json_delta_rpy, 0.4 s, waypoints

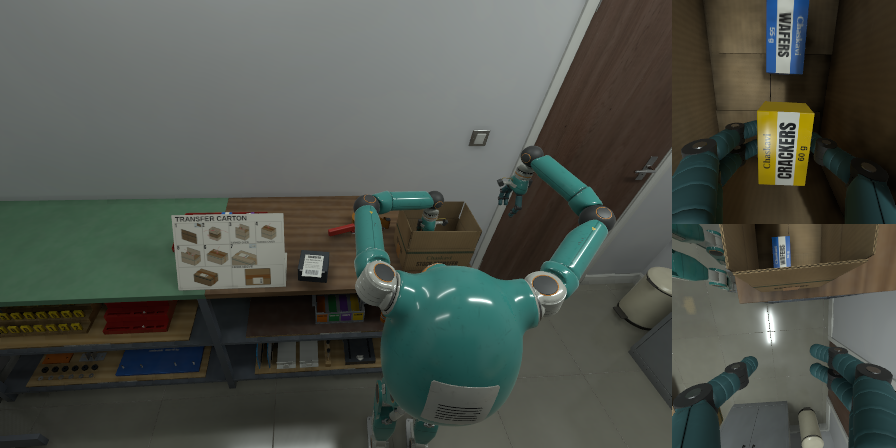R 508 -306 293, 0 1 -100, 99 11 0, 57, tips 0 -38 146, 12 36 147, -12 36 146. L 477 -3 95, 0 0 -100, -99 -10 0, 44, tips 0 31 145, 12 -31 146, -12 -30 146. Base. Camera -628 348 1135, 75 2 -66, 6 -100 4

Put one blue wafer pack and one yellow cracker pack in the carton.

{"right": {"position": {"x": -0.1, "y": 0.1, "z": -0.3}, "rotation": {"roll": 0.1, "pitch": 0.3, "yaw": -0.5}, "thumb": {"thumb_x": 0.0, "thumb_y": 0.3, "thumb_z": 0.0}, "index": {"index_x": 0.0, "index_y": -0.5, "index_z": 0.1}, "middle": {"middle_x": 0.0, "middle_y": -0.5, "middle_z": 0.0}}, "left": {"position": {"x": -0.7, "y": -0.4, "z": -51.7}, "rotation": {"roll": 0.3, "pitch": 0.2, "yaw": 0.5}, "grip": 0.23, "thumb": {"thumb_x": 0.0, "thumb_y": -9.5, "thumb_z": -2.5}, "index": {"index_x": 0.0, "index_y": 8.4, "index_z": -1.7}, "middle": {"middle_x": 0.0, "middle_y": 8.2, "middle_z": -1.9}}, "base": {"forward": -0.3, "left": -0.2, "turn_left": 0.0}}
